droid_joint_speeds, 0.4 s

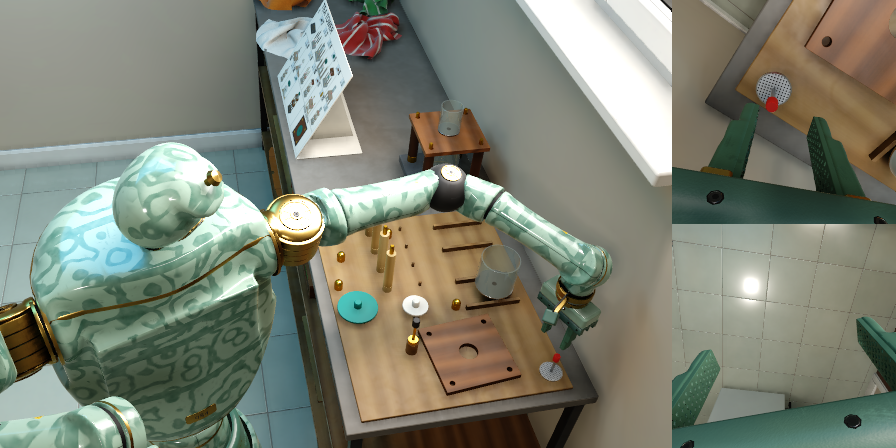R joints 137 39 -101 101 -100 122 -161, 430 -180 419, 1 0 -100, 0 100 0, 110. L joints 81 88 -84 68 123 -97 101, 358 682 147, 0 0 -100, -100 -4 0, 40. Torso joints 329. Base. Camera 861 -186 1314, -60 39 -70, 52 85 3

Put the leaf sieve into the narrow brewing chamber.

[0.00, 0.00, 0.00, 0.00, 0.00, 0.00, 0.00, 0.00, -0.17, -0.21, -0.07, -0.45, 0.04, 0.27, -0.34, 0.63, 0.000, 0.000, 0.000, 0.000]
